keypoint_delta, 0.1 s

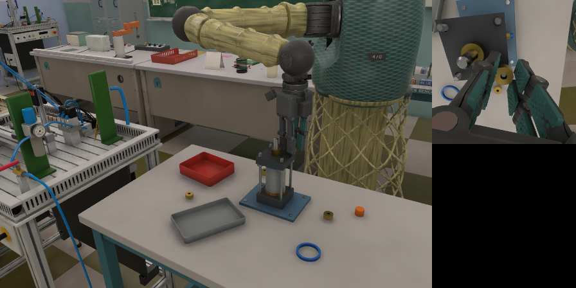R 185 426 886, -1 100 0, 83 0 55, 22. Base. Camera 607, -2 43 90, 100 5 0

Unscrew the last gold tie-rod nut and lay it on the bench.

R501502500522501496483501501 B500500500
